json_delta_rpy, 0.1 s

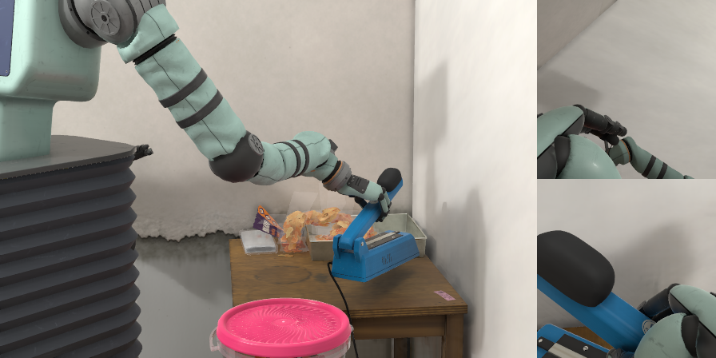R 617 -347 156, 56 12 -82, 20 -98 0, 2, tips 13 32 102, 16 50 102, 3 42 103. L 339 106 264, -45 -88 17, -85 36 -38, 81, tips 13 10 103, 18 -89 104, 3 -89 105. Camera -807 -1321 597, 73 65 -21, 66 -75 -2

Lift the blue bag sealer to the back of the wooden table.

{"right": {"position": {"x": 8.3, "y": -2.0, "z": -4.1}, "rotation": {"roll": -0.1, "pitch": -0.1, "yaw": 2.4}, "grip": 0.00}, "left": {"position": {"x": -0.1, "y": -0.3, "z": 0.1}}}
